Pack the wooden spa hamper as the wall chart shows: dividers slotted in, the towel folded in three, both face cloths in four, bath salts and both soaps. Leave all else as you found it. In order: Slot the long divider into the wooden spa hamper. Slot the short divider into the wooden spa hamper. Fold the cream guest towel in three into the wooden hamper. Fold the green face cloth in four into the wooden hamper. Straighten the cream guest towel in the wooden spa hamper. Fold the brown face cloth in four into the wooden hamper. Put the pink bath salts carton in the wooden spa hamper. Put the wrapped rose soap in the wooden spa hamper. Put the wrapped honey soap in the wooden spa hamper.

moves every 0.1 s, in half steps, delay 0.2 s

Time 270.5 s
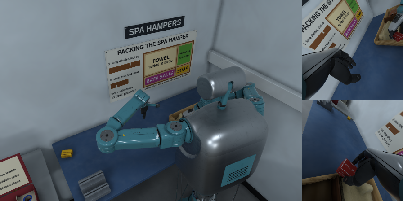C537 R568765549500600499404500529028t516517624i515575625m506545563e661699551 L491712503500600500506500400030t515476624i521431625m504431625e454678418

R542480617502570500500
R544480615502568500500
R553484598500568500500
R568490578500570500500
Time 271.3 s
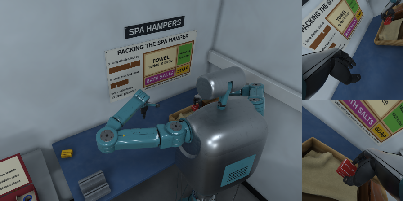C537 R596760585500600500477500597028t516517624i515575625m506545563e673698547 L491712504500600500506500400030t515476624i521431625m504431625e454678418

R626514496500574498500e547496470
R626514496500574498500e543496470
R626514496498572498500e540490471
R624514497498570498500
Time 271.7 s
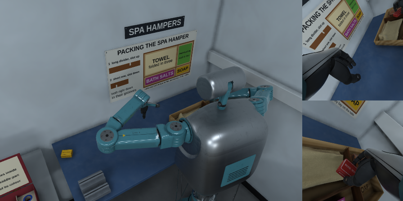C537 R623763584499600500531500595028t516517624i515575625m506545563e684697540 L491712503500600500506500400030t515476624i521431625m504431625e454678418

R615514498500566498500
R604514496500560500500
R583516498500546500500
R561516498500530498500
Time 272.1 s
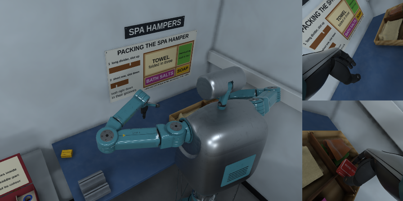C537 R647766583500600500572500570028t516517624i515575625m506545563e691694534 L491712503500600500506500400030t515476624i521431625m504431625e454678418

R538512499500518498500
R522506501500510500500
R508504499498504500500
hold
